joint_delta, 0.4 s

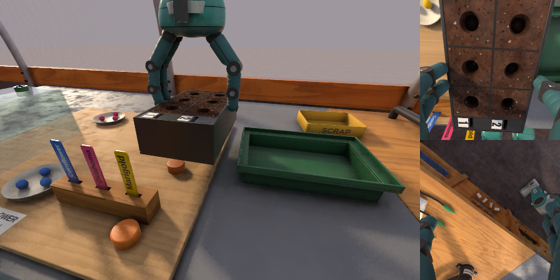R joints -49 68 86 126 -76 109 53, 166 -523 224, 0 0 -100, -71 70 0, 126, tips 0 -75 146, 12 74 147, -12 74 147. L joints 103 61 -79 108 -85 84 -19, 465 144 124, 0 0 -100, 4 -100 0, 102, tips 0 61 146, 12 -58 147, -12 -58 147. Torso joints 442. Base. Head 18 29. Camera 191 29 208, 83 27 -48, 31 -95 0

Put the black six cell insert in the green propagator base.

R500500498500499499500500t500500500i500500500m500500500 L513445499469498502698485t500476501i500519501m500519501 B500500500 E500500
